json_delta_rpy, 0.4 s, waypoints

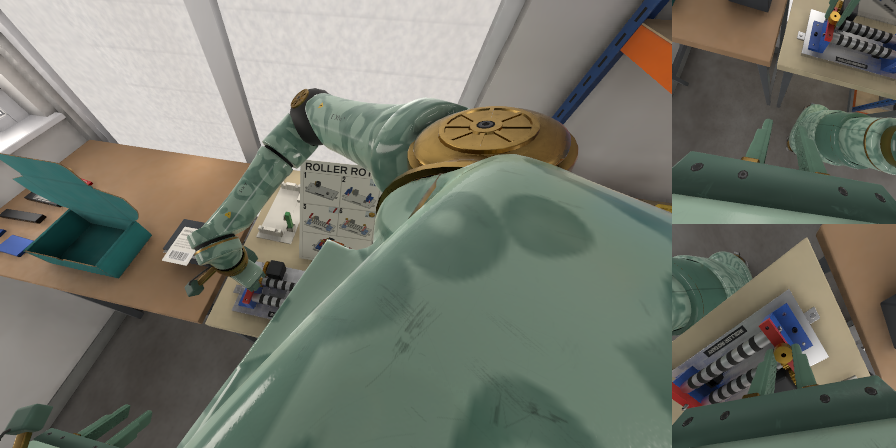R 363 -148 83, 0 -2 -100, 100 -3 0, 22. L 339 144 154, 16 -45 -88, -94 -33 0, 32. Base. Head -60 55. Camera 62 -63 669, 29 -49 -82, -86 -50 0

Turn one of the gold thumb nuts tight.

{"right": {"position": {"x": -0.7, "y": 2.4, "z": -1.5}, "rotation": {"roll": 1.2, "pitch": -1.1, "yaw": -49.1}, "grip": 0.00}, "left": {"position": {"x": 0.0, "y": 0.4, "z": -0.2}, "rotation": {"roll": 0.0, "pitch": 0.0, "yaw": 0.1}}, "base": {"forward": -0.1, "left": 0.0, "turn_left": 0.0}}
